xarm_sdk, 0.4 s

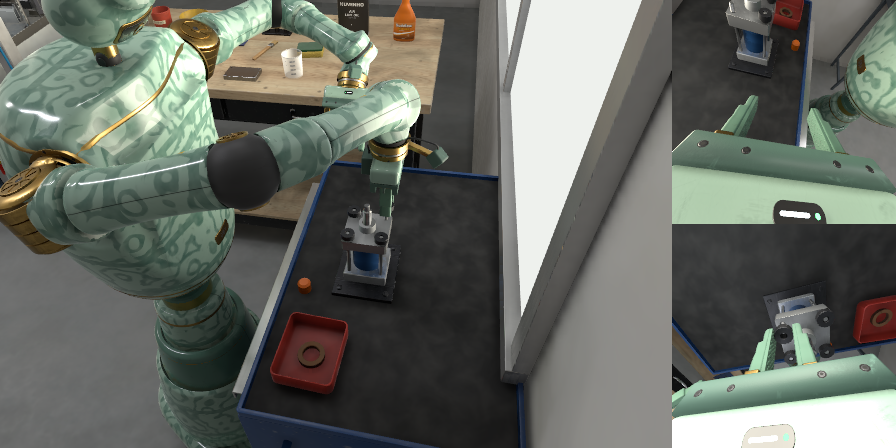R 487 34 166, -1 -1 -100, 1 -100 1, 24. L 362 226 152, -1 -77 -64, -100 0 1, 70. Base. Camera 575 -636 795, -19 68 -71, 97 22 -5
right.set_servo_cartesian([487.5, 33.7, 166.4, 179.6, 0.4, 0.4])
right.set_gripper_position(189)
left.set_servo_cartesian([362.5, 226.2, 151.6, 179.1, -50.0, -89.4])
left.set_gripper_position(541)
base.move(0.0, 0.0, 0.0)

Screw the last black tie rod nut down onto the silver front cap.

right.set_servo_cartesian([486.9, 34.6, 163.4, 179.9, 0.4, 2.6])
right.set_gripper_position(112)
left.set_servo_cartesian([362.7, 225.3, 151.8, 179.1, -50.0, -89.4])
base.move(0.0, 0.1, 0.0)
